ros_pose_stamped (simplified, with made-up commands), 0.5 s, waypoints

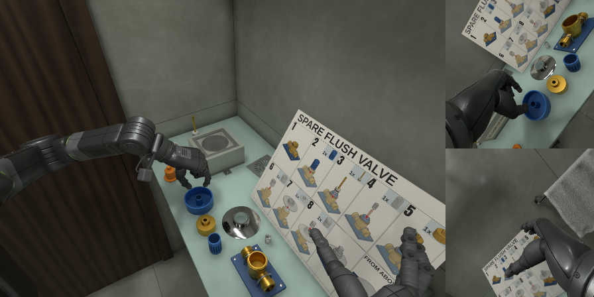R 496 -181 305, 70 71 -2, 71 -70 11, 96, tips 15 -12 123, 21 106 124, 4 106 125, -13 107 122, -28 104 102. L 457 233 99, 11 8 -99, -85 52 -5, 18, tips 15 -24 125, 15 -69 125, 6 -44 74, -10 -40 66, -22 -39 60. Base. Camera 240 -248 636, 43 66 -62, 81 -59 -7
right_pose: {position: {x: 0.4957, y: -0.1808, z: 0.3047}, orientation: {x: -0.643, y: -0.312, z: -0.659, w: 0.232}}
right_gripper: {position: 0.0960}
right_thumb: {thumb_x: 0.0149, thumb_y: -0.0120, thumb_z: 0.1231}
right_index: {index_x: 0.0211, index_y: 0.1056, index_z: 0.1242}
right_middle: {middle_x: 0.0039, middle_y: 0.1063, middle_z: 0.1253}
right_ring: {ring_x: -0.0126, ring_y: 0.1067, ring_z: 0.1216}
right_little: {little_x: -0.0282, little_y: 0.1044, little_z: 0.1022}
left_pose: {position: {x: 0.4573, y: 0.2334, z: 0.0986}, orientation: {x: -0.491, y: 0.869, z: 0.010, w: 0.067}}
left_gripper: {position: 0.0176}
left_thumb: {thumb_x: 0.0152, thumb_y: -0.0238, thumb_z: 0.1245}
left_index: {index_x: 0.0155, index_y: -0.0691, index_z: 0.1254}
left_middle: {middle_x: 0.0063, middle_y: -0.0437, middle_z: 0.0743}
left_ring: {ring_x: -0.0098, ring_y: -0.0403, ring_z: 0.0661}
left_little: {little_x: -0.0215, little_y: -0.0389, little_z: 0.0599}
base: {forward: 0.0000, left: 0.0000, turn_left: 0.000}

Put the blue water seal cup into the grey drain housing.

right_pose: {position: {x: 0.4963, y: -0.1814, z: 0.3044}, orientation: {x: -0.643, y: -0.312, z: -0.660, w: 0.232}}
left_pose: {position: {x: 0.4540, y: 0.2401, z: 0.0795}, orientation: {x: -0.480, y: 0.873, z: 0.041, w: 0.075}}
left_gripper: {position: 0.0179}
left_thumb: {thumb_x: 0.0153, thumb_y: -0.0240, thumb_z: 0.1245}
left_index: {index_x: 0.0154, index_y: -0.0694, index_z: 0.1255}
left_middle: {middle_x: 0.0062, middle_y: -0.0437, middle_z: 0.0750}
left_ring: {ring_x: -0.0099, ring_y: -0.0397, ring_z: 0.0658}
left_little: {little_x: -0.0212, little_y: -0.0390, little_z: 0.0597}
base: {forward: -0.0002, left: 0.0004, turn_left: 0.000}
